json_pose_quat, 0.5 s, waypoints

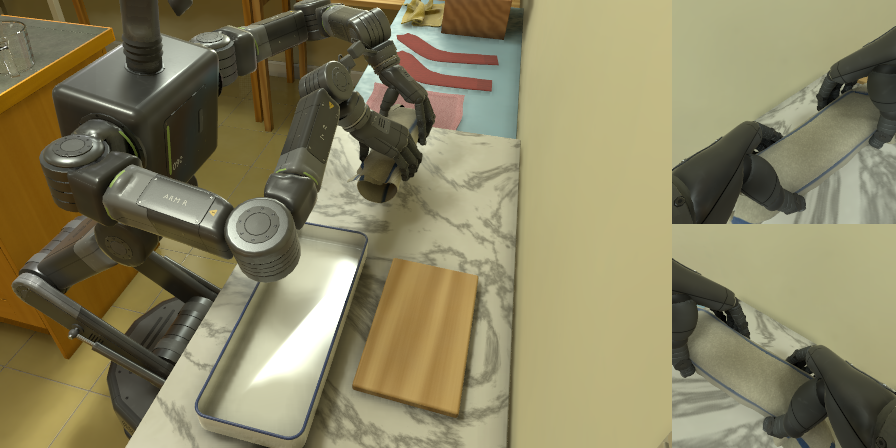R 489 103 942, 0 25 -97, 99 11 3, 71, tips 16 3 124, 21 90 125, 4 87 125, -12 85 122, -28 84 109. L 491 224 941, 0 -25 -97, -99 17 -4, 76, tips 15 0 125, 21 -98 127, 3 -84 127, -12 -84 121, -27 -87 109. Base. Camera 644 -748 1528, -22 72 -65, 96 29 0
{"right": {"position": [0.489, 0.103, 0.942], "rotation": [0.084, -0.661, -0.740, -0.095], "gripper": 0.071, "thumb": [0.016, 0.003, 0.124], "index": [0.021, 0.090, 0.125], "middle": [0.004, 0.087, 0.125], "ring": [-0.012, 0.085, 0.122], "little": [-0.028, 0.084, 0.109]}, "left": {"position": [0.491, 0.224, 0.941], "rotation": [0.082, 0.639, -0.759, 0.095], "gripper": 0.076, "thumb": [0.015, 0.000, 0.125], "index": [0.021, -0.098, 0.127], "middle": [0.003, -0.084, 0.127], "ring": [-0.012, -0.084, 0.121], "little": [-0.027, -0.087, 0.109]}, "base": [0.000, 0.000, 0.000]}

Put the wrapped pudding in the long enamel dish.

{"right": {"position": [0.476, 0.005, 0.976], "rotation": [0.083, -0.655, -0.745, -0.095], "gripper": 0.056, "thumb": [0.016, 0.017, 0.124], "index": [0.021, 0.083, 0.125], "middle": [0.004, 0.082, 0.124], "ring": [-0.012, 0.083, 0.122]}, "left": {"position": [0.476, 0.127, 0.976], "rotation": [0.080, 0.645, -0.754, 0.094], "gripper": 0.061, "thumb": [0.016, -0.010, 0.126], "index": [0.021, -0.099, 0.127], "middle": [0.004, -0.075, 0.125], "ring": [-0.012, -0.085, 0.121]}}
